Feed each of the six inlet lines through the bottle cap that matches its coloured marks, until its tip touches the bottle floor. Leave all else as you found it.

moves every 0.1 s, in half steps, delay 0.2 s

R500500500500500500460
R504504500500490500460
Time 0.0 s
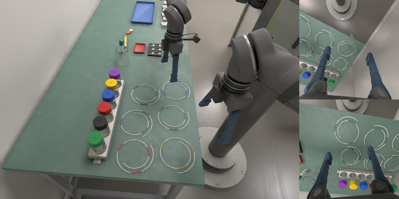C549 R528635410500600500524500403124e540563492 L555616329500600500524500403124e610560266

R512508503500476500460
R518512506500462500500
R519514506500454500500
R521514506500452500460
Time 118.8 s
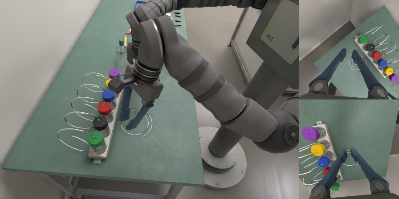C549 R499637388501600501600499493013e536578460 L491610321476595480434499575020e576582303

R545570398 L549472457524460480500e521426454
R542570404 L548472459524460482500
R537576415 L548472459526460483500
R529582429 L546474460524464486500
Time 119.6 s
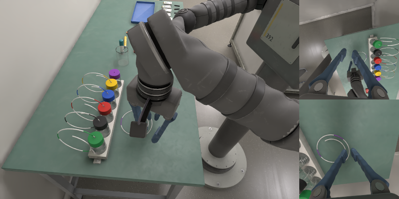C549 R511662359501600501600499493013e543593435 L506601308499600499409500541020e583564289

L500500500
hold
hold
hold
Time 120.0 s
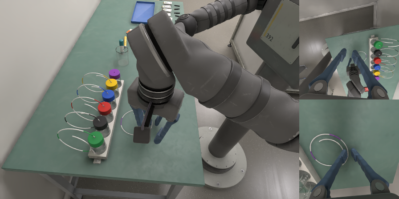C549 R511667359501600500600499493013e543594435 L506601308500600500408500540020e583564289

R500508500
R498516500
R498522500
R504520500
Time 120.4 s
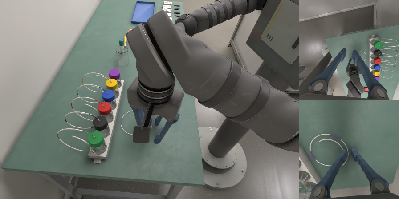C549 R511668359501600500600499493013e543595435 L506601308500600500409500540020e583564289

R524514498
R547508497
R571504495
R589502495
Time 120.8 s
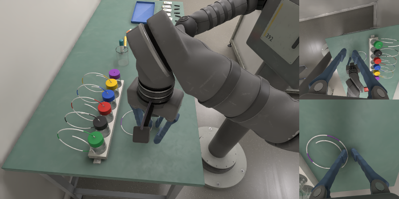C549 R515671359500600500600500493013e544597436 L506601308500600500409500540020e583564289

R603502492
R611502491
R618502490
R619502492
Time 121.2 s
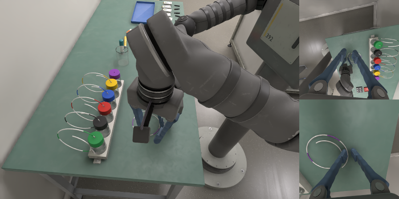C549 R530671358500600500600500493013e543598440 L506601308500600500409500540020e583564289

R617502492
R613502493
R603502492
R591502493
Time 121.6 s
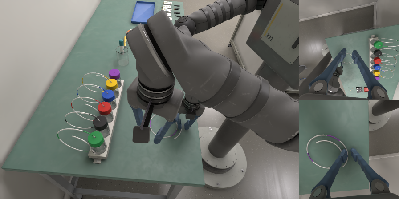C549 R551671356499600500600501493012e543599439 L506601308500600500409500540020e583564289

R577502494
R563502496
R540502498
hold
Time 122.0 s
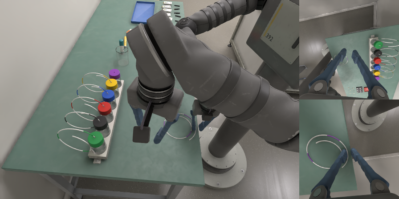C549 R563671356500600500600500493014e544599436 L506601308500600500409500540020e583564289

R506502499
hold
hold
hold
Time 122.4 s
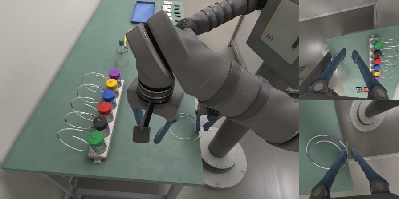C549 R566671356500600500600500493013e545599436 L506601308500600500409500540020e583564289

R506502499500498500500
R514502499
R516502500
R512502499
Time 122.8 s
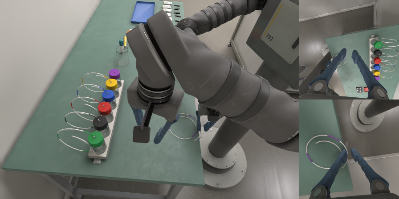C549 R568671355500600500600500494013e545599435 L506601308500600500409500540020e583564289

R504506498
R502508500
hold
hold
